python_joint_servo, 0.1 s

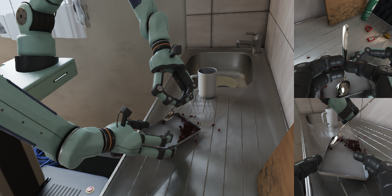R joints 25 58 14 110 87 39 -95, 668 -60 38, 44 79 -43, 85 -51 -8, 86, tips 0 -60 176, 15 32 177, -15 65 178. L joints -11 48 -8 102 78 26 -29, 726 -3 111, 39 -61 -69, -65 -72 27, 0, tips 0 12 159, 15 -6 160, -15 -7 160. Torso joints 542. Camera 865 -605 469, -32 82 -47, 94 31 -11
right.servo_j([0.437, 1.006, 0.251, 1.921, 1.511, 0.685, -1.650])
right.gripper.move(0.086)
right.move_thumb(0.000, -0.060, 0.176)
right.move_index(0.015, 0.032, 0.177)
right.move_middle(-0.015, 0.065, 0.178)
left.servo_j([-0.188, 0.835, -0.136, 1.784, 1.363, 0.452, -0.510])
left.gripper.move(0.000)
left.move_thumb(0.000, 0.012, 0.159)
left.move_index(0.015, -0.006, 0.160)
left.move_middle(-0.015, -0.007, 0.160)
torso.move(0.542)

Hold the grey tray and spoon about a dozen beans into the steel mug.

right.servo_j([0.438, 1.006, 0.251, 1.922, 1.512, 0.685, -1.650])
right.gripper.move(0.071)
right.move_thumb(0.000, -0.037, 0.175)
right.move_middle(-0.015, 0.031, 0.176)
left.servo_j([-0.211, 0.843, -0.159, 1.766, 1.325, 0.458, -0.447])
left.move_thumb(0.000, 0.009, 0.157)
left.move_index(0.015, -0.004, 0.159)
left.move_middle(-0.015, -0.004, 0.158)
